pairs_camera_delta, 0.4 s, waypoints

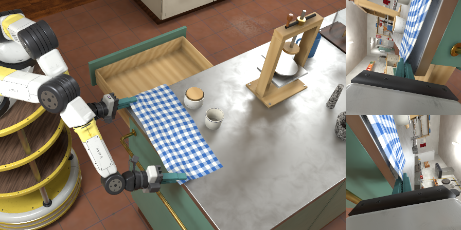R 35 230 1489, 92 0 38, 29 -66 -70, 2. L -167 -62 1718, 77 -25 58, -26 72 65, 2. Camera 2163, 6 -64 -77

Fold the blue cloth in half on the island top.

R: position x=+0 y=+0 z=+0 rotation rx=-0.2 ry=+0.0 rz=+0.0 grip=+14 | L: position x=+0 y=+0 z=+0 grip=+14
